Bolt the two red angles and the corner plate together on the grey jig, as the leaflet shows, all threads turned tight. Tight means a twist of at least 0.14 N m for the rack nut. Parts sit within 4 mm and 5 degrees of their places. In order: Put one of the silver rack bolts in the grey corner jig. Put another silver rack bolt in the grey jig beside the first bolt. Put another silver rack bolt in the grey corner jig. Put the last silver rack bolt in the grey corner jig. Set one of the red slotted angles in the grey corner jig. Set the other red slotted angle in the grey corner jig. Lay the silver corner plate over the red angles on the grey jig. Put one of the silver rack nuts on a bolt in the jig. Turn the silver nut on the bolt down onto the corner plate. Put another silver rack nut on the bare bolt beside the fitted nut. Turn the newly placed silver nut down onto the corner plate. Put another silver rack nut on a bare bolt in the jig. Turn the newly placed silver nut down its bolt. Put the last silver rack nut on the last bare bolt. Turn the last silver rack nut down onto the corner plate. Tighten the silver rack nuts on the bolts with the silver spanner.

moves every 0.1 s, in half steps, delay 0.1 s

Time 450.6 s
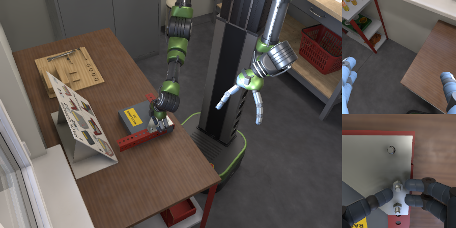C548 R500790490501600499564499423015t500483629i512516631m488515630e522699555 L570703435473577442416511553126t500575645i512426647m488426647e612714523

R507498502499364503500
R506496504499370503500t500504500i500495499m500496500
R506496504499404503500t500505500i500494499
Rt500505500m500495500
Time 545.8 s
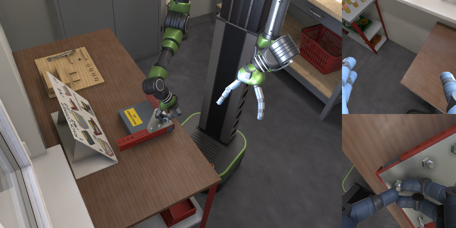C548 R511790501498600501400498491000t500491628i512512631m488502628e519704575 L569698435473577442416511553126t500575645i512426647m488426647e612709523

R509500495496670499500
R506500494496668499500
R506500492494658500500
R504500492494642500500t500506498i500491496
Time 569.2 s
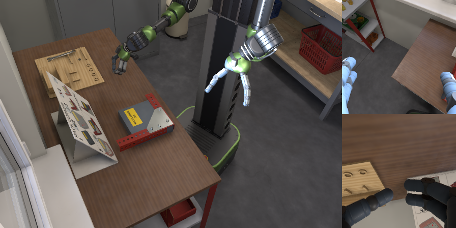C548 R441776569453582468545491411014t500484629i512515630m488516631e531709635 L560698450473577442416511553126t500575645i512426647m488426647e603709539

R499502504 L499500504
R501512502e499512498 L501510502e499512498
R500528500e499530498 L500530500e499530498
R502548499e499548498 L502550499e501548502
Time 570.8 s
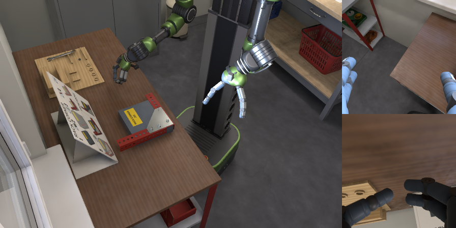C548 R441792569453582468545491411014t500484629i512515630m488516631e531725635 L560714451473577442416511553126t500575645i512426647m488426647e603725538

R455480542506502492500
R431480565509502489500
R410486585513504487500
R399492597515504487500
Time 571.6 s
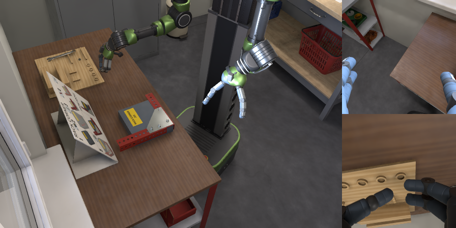C548 R418789590462590479541496409014t500484629i512515630m488516631e525726625 L560714451473577442416511553126t500575645i512426647m488426647e603725538

R390498602520506477500
R390496602520506470500
R390498602519506462500
R390500602518504458500
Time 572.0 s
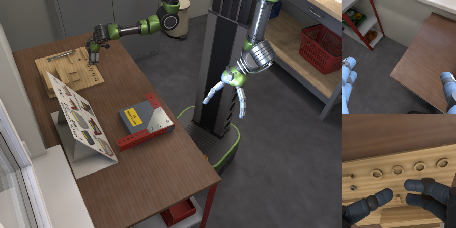C548 R402790605473596489539500408014t500484629i512515630m488516631e509726619 L560714451473577442416511553126t500575645i512426647m488426647e603725539

R393508598515504457500
R402516591515502461500
R425522573511502471500
R451526550508502480500
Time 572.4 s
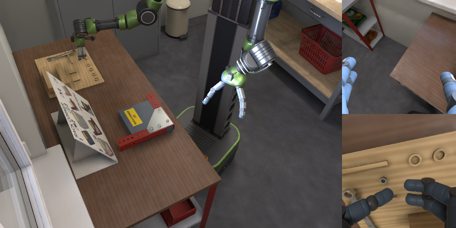C548 R386792620494600497537500407014t500484629i512515630m488516631e483718617 L560714451473577442416511553126t500575645i512426647m488426647e603725539

R478522528
hold
hold
hold
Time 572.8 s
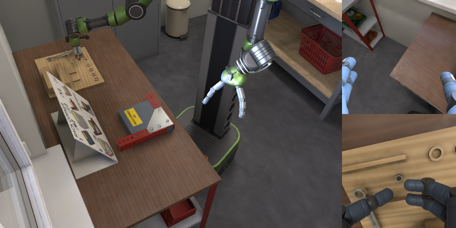C548 R381795624500600500536500407014t500484629i512515630m488516631e469711617 L560714451473577442416511553126t500575645i512426647m488426647e603725539

L504500501
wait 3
R502498499
R504498499
hold
hold
R502498499
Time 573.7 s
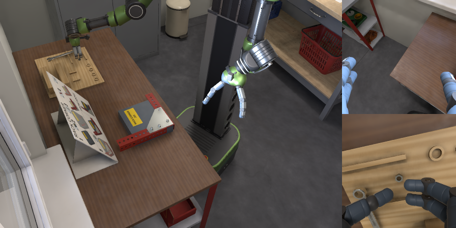C548 R381795624500600500536500407014t500484629i512515630m488516631e469710617 L560714451473577442416511553126t500575645i512426647m488426647e603725539

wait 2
R502506499
R502516499500498500500
R502528499
R502536499
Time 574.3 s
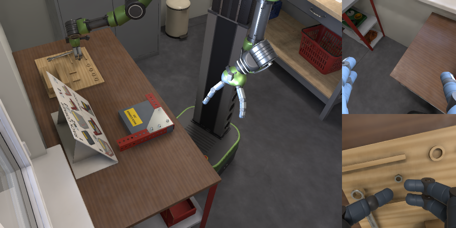C548 R381796624500600500536500407014t500484629i512515630m488516631e468710617 L560714451473577442416511553126t500575645i512426647m488426647e603725539

R502536499
R502530499
R503520501
hold
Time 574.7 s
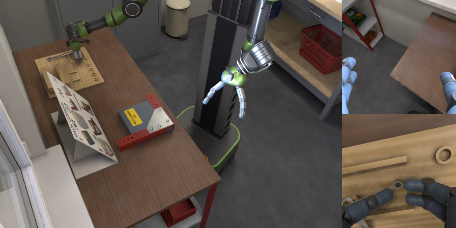C548 R381802624500600500537500407014t500484629i512515630m488516631e465707617 L560714451473577442416511553126t500575645i512426647m488426647e603725539

hold
hold
hold
Rt500504500i500496500m500495499
hold
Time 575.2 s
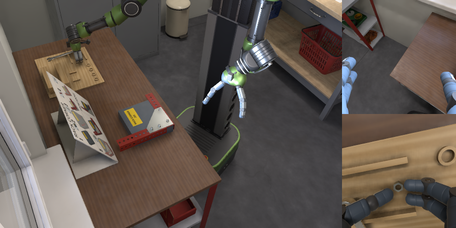C548 R381803624500600500537500407014t500484629i512515630m488516631e464707617 L560714451473577442416511553126t500575645i512426647m488426647e603725539

Rt500504501i500495501m500495500
Rt500504500i500495500m500495500
Rt500505500i500495500m500495500
Rt500499500i500500499m500495500
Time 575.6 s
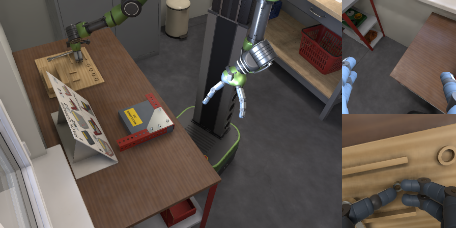C548 R381803624500600500537500407005t500488630i512511631m488510631e464707617 L560714451473577442416511553126t500575645i512426647m488426647e603725539

Rt500501500i500499499m500498500
Rt500502498i500497498m500500499
Rt500504498i500496499m500500499
hold
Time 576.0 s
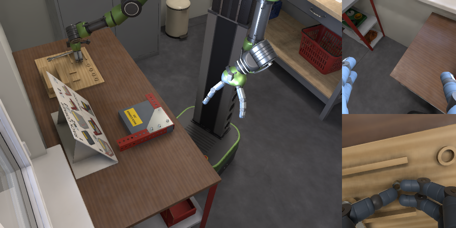C548 R381803624500600500537500407002t500489629i512510631m488507630e464707617 L560714451473577442416511553126t500575645i512426647m488426647e603725539

Rt500504498i500496498m500499499
Ri500495498
Rt500505497m500498499
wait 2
R502486499
R502472499499498503500
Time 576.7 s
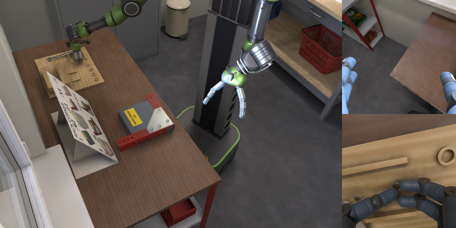C548 R381803624500600500537500407001t500490629i512510631m488505629e464707617 L560714451473577442416511553126t500575645i512426647m488426647e603725539

R504440499498490507500
R511412494496482512500i500493496
R523390488494472521500
R539382477495466529500
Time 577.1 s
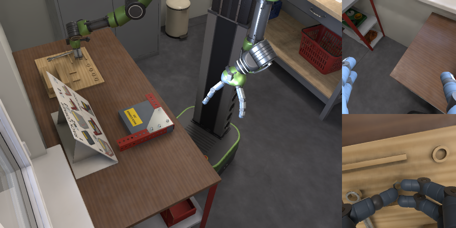C548 R381797624498600499540500408001t500490629i512511632m488505629e470712617 L560714451473577442416511553126t500575645i512426647m488426647e603725539

R551392464497464535500
R563410454497462537500
R570434445500462538500
R575454439502462539500
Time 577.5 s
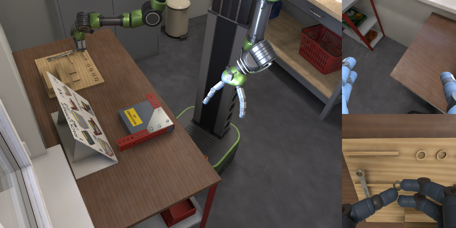C548 R386782620485599496553504415001t500490629i512511632m488505629e492722619 L560714451473577442416511553126t500575645i512426647m488426647e603725539

R578472436504462539500
R582484435504460539500
R581492433506458538500
R583498433507458535500
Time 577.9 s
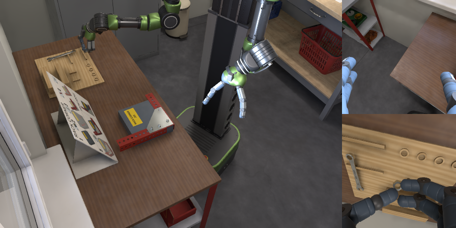C548 R397775610465593492568519429001t500490629i512511632m488505629e513726621 L560714451473577442416511553126t500575645i512426647m488426647e603725539

R582500431511458532500
R584500430511456528500
R586500427513454519500
R584500428515452508500t500504499i500492495
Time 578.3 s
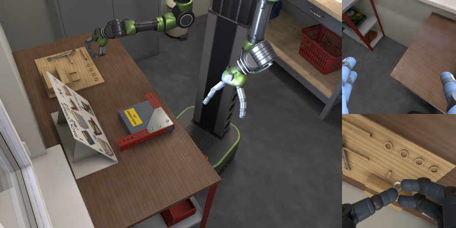C548 R409775600452587487577535447001t500490629i512511632m488505629e531726627 L560714451473577442416511553126t500575645i512426647m488426647e603725539

R579500432515454493500
R574498436515454480500
R570498439515456474500
R568498438513456470500
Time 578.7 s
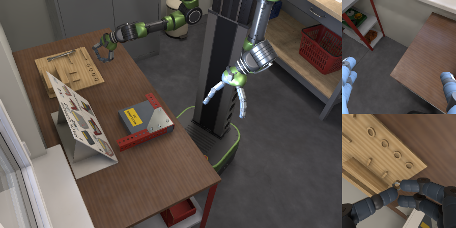C548 R422775589455587483587539470001t500489630i512510630m488505629e539724632 L560714451473577442416511553126t500575645i512426647m488426647e603725539

R572498436511454471500t500506497m500499500
R573498434508452472500
R580498429507452477500
R585500426506450479500
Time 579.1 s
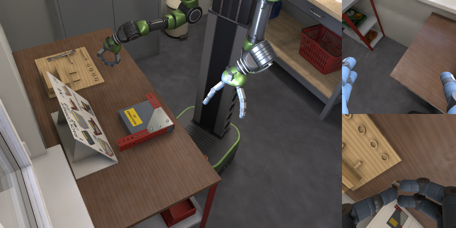C548 R431775580470594481595528490000t500489630i512510630m488504629e539724634 L560714451473577442416511553126t500575645i512426647m488426647e603725539

R591500419507448483500
R596500415507448489500
R598500415501452502500t500506496i500494497
R594502421493460517500
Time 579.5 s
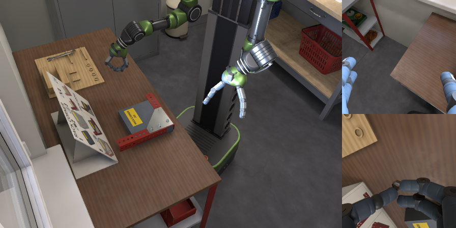C548 R446775567487597479596517520000t500489631i512510630m488504629e538724637 L560714451473577442416511553126t500575645i512426647m488426647e603725539

R583504433482470529500
R571508447476478535500
R561510457470482537500
R556514460468484536500
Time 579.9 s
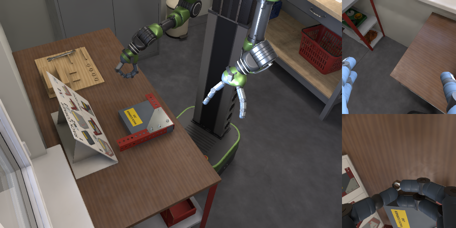C548 R459775556480594472589529535000t500490630i512510630m488504629e539722646 L560714451473577442416511553126t500575645i512426647m488426647e603725539

R546518466472486530500
R537520473478488522500
R524516484485492513500
hold
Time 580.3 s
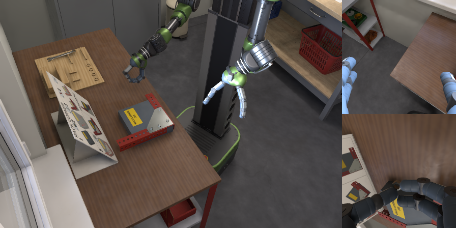C548 R465777551468585459581547536000t500490630i512510630m488504629e538719654 L560714451473577442416511553126t500575645i512426647m488426647e603725539

hold
R503500501498498501500
hold
hold
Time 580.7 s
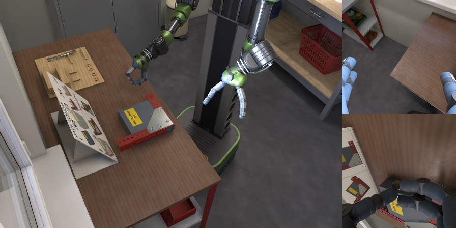C548 R467779549466582454577552536000t500490630i512510630m488504629e537719655 L560714451473577442416511553126t500575645i512426647m488426647e603725539

hold
R501496502 L501498502
R501488502t500506496i500494498e500490500 L501488502e500490500
R501472502e500474500 L501472502e500474500
R501454502e500456500 L501452502e499456498
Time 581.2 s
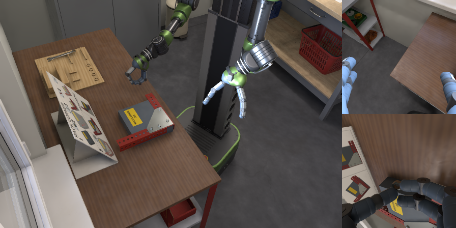C548 R467779549466582453577552536000t500490630i512510630m488504629e537719655 L560714451473577442416511553126t500575645i512426647m488426647e603725538

R501438502e501444502 L501436504e498444494
R501428502e501440502 L501428504e497440492
R501430502e501440502 L501430504e498440494
R501438502e500440500 L501438502e500440500
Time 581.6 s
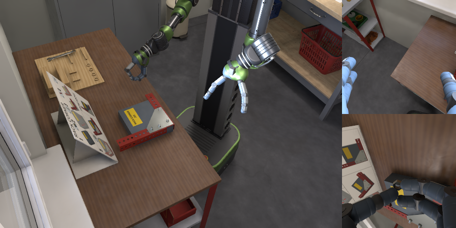C548 R467771549466582453577552536000t500490629i512511632m488504629e537712656 L560706451473577442416511553126t500575645i512426647m488426647e603718538

R501456502e497446499 L501456502e503446509
R501474502
hold
hold
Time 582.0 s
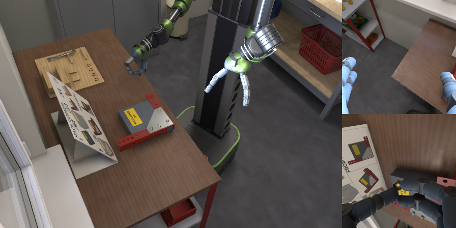C548 R467763549466582453577552536000t500490629i512511632m488504629e537704655 L560698451473577442416511553126t500575645i512426647m488426647e603710538

hold
hold
R514492491504498501500i500492495
R528486476508494499500
R553484451516484499500
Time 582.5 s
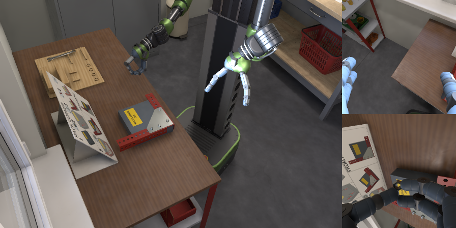C548 R467762549466582453577552536000t500490629i512511632m488504629e537703655 L560698451473577442416511553126t500575645i512426647m488426647e603709538

R574486431525474498500
R589490418532466496500
R594496416534462495500
R593496417536458494500
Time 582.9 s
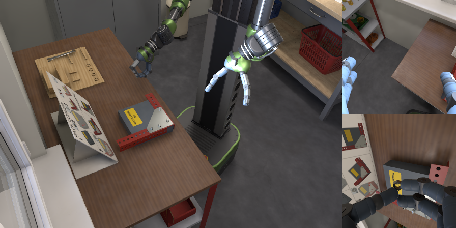C548 R475761542470586458574549546000t500490629i512511632m488504629e530705653 L560698451473577442416511553126t500575645i512426647m488426647e603709538

R590498422535456493500
R584500424535456493500
R581506427535456491500
R573524434534458489500
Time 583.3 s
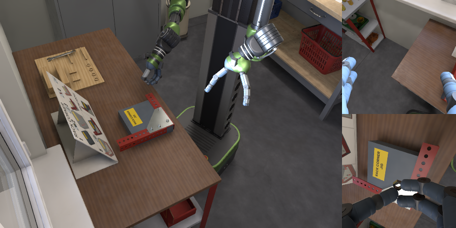C548 R490761528481594471561534571000t500490629i512511632m488504629e524708642 L560698451473577442416511553126t500575645i512426647m488426647e603709538

R563546441535460486500
R548572455537462486500
R533590466535464486500
R519590481529470486500
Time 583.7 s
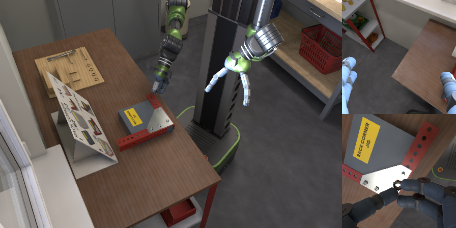C548 R501766519491599487546516587000t500490629i512511632m488504629e521710627 L560698451473577442416511553126t500575645i512426647m488426647e603709539

R510578491520478489500
R506550498512486492500t500504498
R503528501
hold
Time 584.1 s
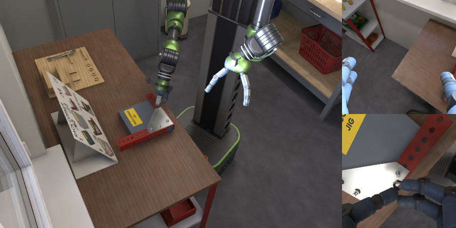C548 R503779516498600500534501594000t500490629i512511632m488504629e520710618 L560698451473577442416511553126t500575645i512426647m488426647e603709539

R499502503500500500500
hold
hold
R499510503494500500500
R499522503489500497500
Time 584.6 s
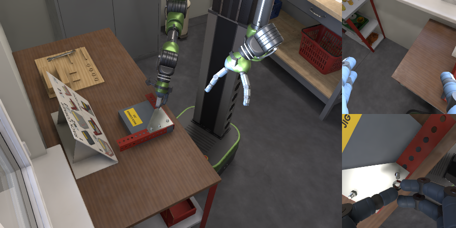C548 R503780516499600501533500594000t500490630i512510631m488504629e520710617 L560698451473577442416511553126t500575645i512426647m488426647e603709539

R499530504489500497500
R499530504
R501522502
R501512502
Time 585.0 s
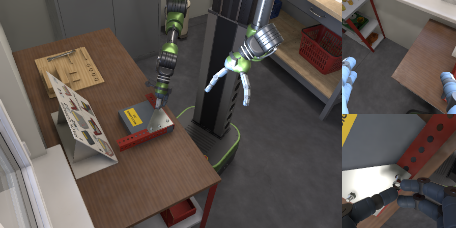C548 R503784516500600496533504594000t500490630i512510631m488504629e520710619 L560698451473577442416511553126t500575645i512426647m488426647e603709539

hold
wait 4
R499500504
hold
hold
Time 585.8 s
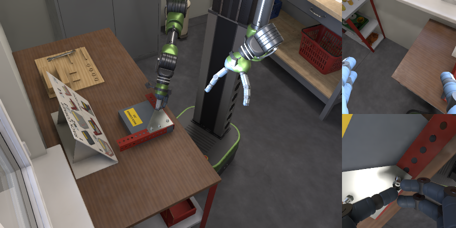C548 R503786516500600495533505594000t500490630i512510631m488504629e520710619 L560698451473577442416511553126t500575645i512426647m488426647e603709539

hold
R501502504
R501504502
R501506502
R501504502
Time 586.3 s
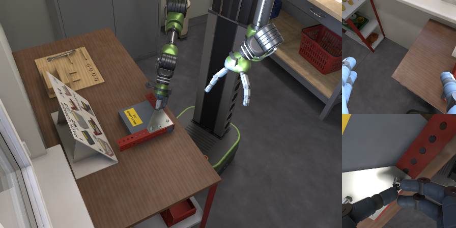C548 R503786516500600495533505594000t500490630i512510631m488504629e520710619 L560698451473577442416511553126t500575645i512426647m488426647e603709539

R501504502
hold
hold
hold
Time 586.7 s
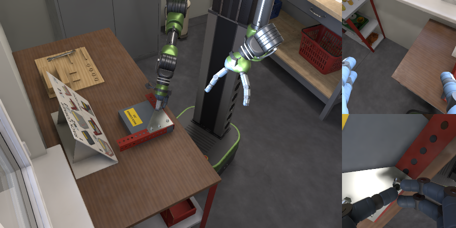C548 R503787516500600495533505594000t500490630i512510631m488504629e520710619 L560698451473577442416511553126t500575645i512426647m488426647e603709539

R501502502499498498500
R500504500
R500506500
R500508500
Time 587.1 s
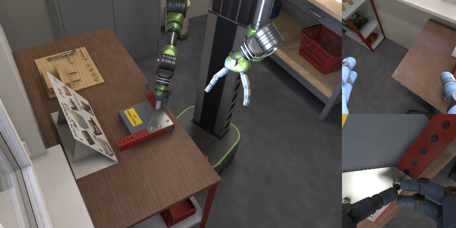C548 R503787516500600495532505595000t500490630i512510631m488504629e520710618 L560698451473577442416511553126t500575645i512426647m488426647e603709539

R501508502
R501508502
hold
hold
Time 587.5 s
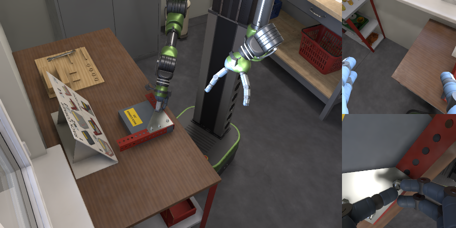C548 R503789516501600495532504595000t500490630i512510631m488504629e520710618 L560698451473577442416511553126t500575645i512426647m488426647e603709539

hold
hold
R499504503504532499500t500507496i500490495m500498499 L501498502
R496504499508566497500
R495504497509598497500t500508496
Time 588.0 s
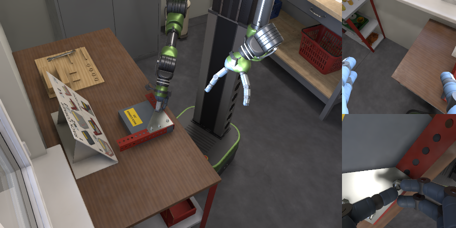C548 R503789516501600495534504594000t500490630i512510631m488503628e520710617 L560698451473577442416511553126t500575645i512426647m488426647e603709539

R494504496508624497500i500490494
R492504496506644498500
R491504499503658501500
R490504501503664501500
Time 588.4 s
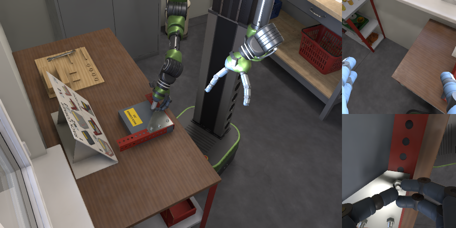C548 R503789515502600500579499562000t500491629i512511631m488502628e520709609 L561698451473577442416511553126t500575645i512426647m488426647e603709539

R489504504501666502500
R489504506503666501500
R490504508503666501500
R490502509504666501500
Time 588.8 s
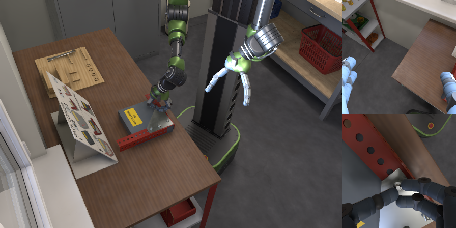C548 R501789514502600499600498493000t500491629i512511631m488502628e520706594 L560698451473577442416511553126t500575645i512426647m488426647e603709539

R493502511504666501500
R494502513504668501500
R496502514504668499500
R498502513504666499500
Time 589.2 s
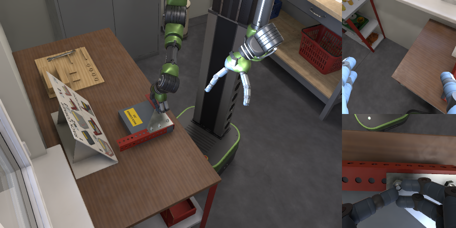C548 R500789515501600498551498414000t500491629i512511631m488502628e517700581 L560698451473577442416511553126t500575645i512426647m488426647e603709539

R501502515503666497500
R504502513503666497500
R506502511503666497500
R508502510503666497500
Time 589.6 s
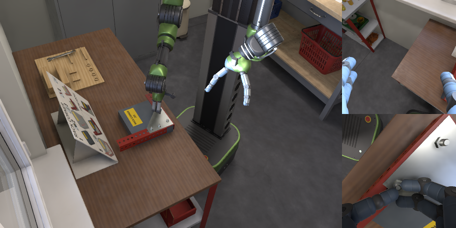C548 R500789517499600498468498405000t500491629i512511631m488502628e511698578 L560698451473577442416511553126t500575645i512426647m488426647e603709539

R509502508501666496500
R509502508501668496500
R510502505499668496500
R509502501501668496500
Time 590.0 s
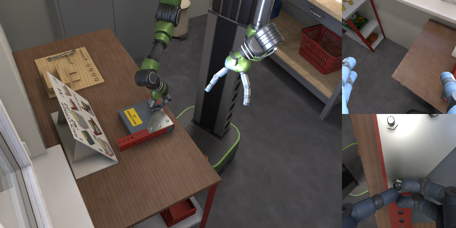C548 R500789518499600499408499462000t500491629i512511631m488502628e510703588 L560697451473577442416511553126t500575645i512426647m488426647e603709539

R508502499499668496500
R508502497499668496500t500506497i500488493
R507504496499668498500
R505504496499664498500
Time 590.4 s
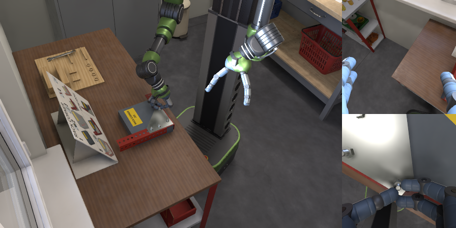C548 R502789518499600500406499535000t500491629i512511631m488502628e514708603 L561697451473577442416511553126t500575645i512426647m488426647e603709538

R504502494497650499500
R503502495496636499500
R501502496496614499500t500504498i500492496
R499502496496580499500t500501500i500498499
